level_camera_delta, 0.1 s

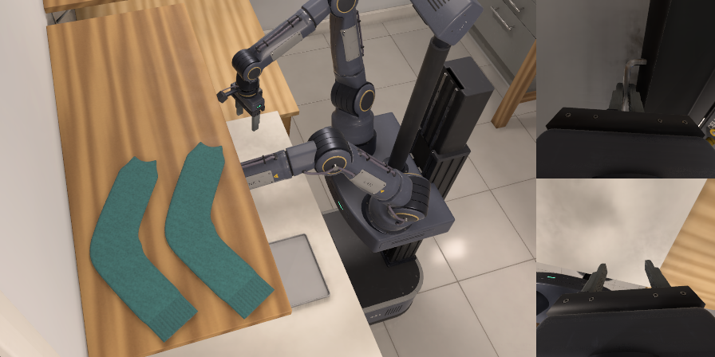R -23 1294 1126, 0 100 -1, -61 1 79, 69. L -312 1202 683, -87 41 -28, 39 91 12, 10. Base. Camera 1466, 3 82 57, 100 -3 0

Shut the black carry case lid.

R500500500 L505497502501500500497
